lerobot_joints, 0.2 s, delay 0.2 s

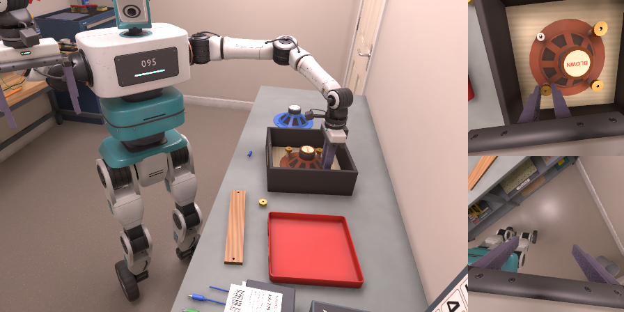R joints -1 120 36 116 -47 103 -139, 297 -325 361, 0 0 -100, 0 -100 0, 128. L joints 95 51 -112 62 -79 76 65, 552 438 55, 0 0 -100, -82 58 0, 24. Torso joints 400. Base. Camera 1123 -366 717, -68 49 -55, 57 82 2
{"right_j1.pos": -0.9, "right_j2.pos": 120.0, "right_j3.pos": 35.5, "right_j4.pos": 115.8, "right_j5.pos": -47.1, "right_j6.pos": 102.9, "right_j7.pos": -138.9, "right_grip.pos": 100, "left_j1.pos": 94.8, "left_j2.pos": 50.6, "left_j3.pos": -111.6, "left_j4.pos": 62.5, "left_j5.pos": -78.7, "left_j6.pos": 75.7, "left_j7.pos": 64.6, "left_grip.pos": 19, "t1.pos": 399.7, "forward.pos": 0.0, "left.pos": 0.0, "turn_left.pos": 0.0}

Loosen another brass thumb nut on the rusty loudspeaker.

{"right_j1.pos": -1.0, "right_j2.pos": 120.0, "right_j3.pos": 35.5, "right_j4.pos": 115.9, "right_j5.pos": -47.2, "right_j6.pos": 102.8, "right_j7.pos": -138.9, "right_grip.pos": 100, "left_j1.pos": 96.1, "left_j2.pos": 50.3, "left_j3.pos": -114.3, "left_j4.pos": 62.5, "left_j5.pos": -77.0, "left_j6.pos": 74.5, "left_j7.pos": 119.7, "left_grip.pos": 11, "t1.pos": 400.3, "forward.pos": -0.3, "left.pos": 0.0, "turn_left.pos": 0.0}
